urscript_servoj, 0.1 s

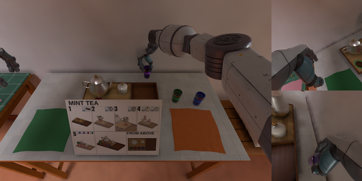R joints 94 12 -107 39 108 -54 -26, 895 -80 98, -20 -24 -95, 63 71 -31, 48, tips 21 23 153, 30 91 155, 6 92 154. L joints 91 94 -78 118 70 -59 37, 558 537 343, -1 -1 -100, -99 -13 1, 70, tips 22 -13 154, 30 -103 154, 6 -103 154. Torso joints 547. Base. Head 0 49. Camera 137 1 723, 66 0 -75, 0 -100 0
servoj([1.6323, 0.2163, -1.8737, 0.6838, 1.8917, -0.9489, -0.4604]) # right
rq_move(153) # right
set_thumb([0.021, 0.023, 0.153]) # right
set_index([0.030, 0.091, 0.155]) # right
set_middle([0.006, 0.092, 0.154]) # right
servoj([1.5830, 1.6451, -1.3696, 2.0626, 1.2224, -1.0353, 0.6509]) # left
rq_move(105) # left
set_thumb([0.022, -0.013, 0.154]) # left
set_index([0.030, -0.103, 0.154]) # left
set_middle([0.006, -0.103, 0.154]) # left
set_torso([0.547])
set_base([0.000, 0.000, 0.0000])
set_head([-0.0008, 0.8495])

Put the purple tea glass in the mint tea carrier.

servoj([1.7112, 0.3067, -1.9421, 0.9367, 1.8428, -0.8900, -0.2433]) # right
rq_move(185) # right
set_thumb([0.023, 0.044, 0.149]) # right
set_index([0.030, 0.075, 0.152]) # right
set_middle([0.006, 0.084, 0.152]) # right
servoj([1.5795, 1.6437, -1.3733, 2.0615, 1.2201, -1.0339, 0.6520]) # left
set_thumb([0.022, -0.012, 0.154]) # left
set_index([0.030, -0.102, 0.154]) # left
set_middle([0.006, -0.104, 0.154]) # left
set_torso([0.548])
set_base([0.000, 0.000, 0.0002])
